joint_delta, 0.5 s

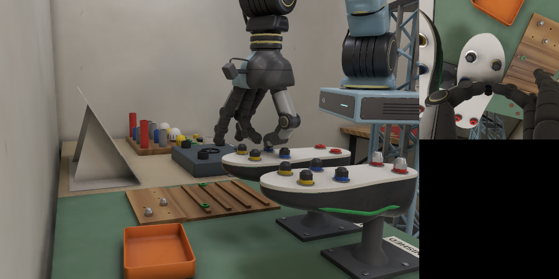R joints -53 29 -3 112 2 39 101, 441 471 185, 0 0 -100, 62 -78 0, 12, tips 0 -20 158, 30 100 174, 0 15 160, -30 101 173. Torso joints 540. Camera 526 1162 316, 2 -98 -18, -100 -3 1

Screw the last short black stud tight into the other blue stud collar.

R491476500545500478507501t500501500i500523485m500500500r500522485
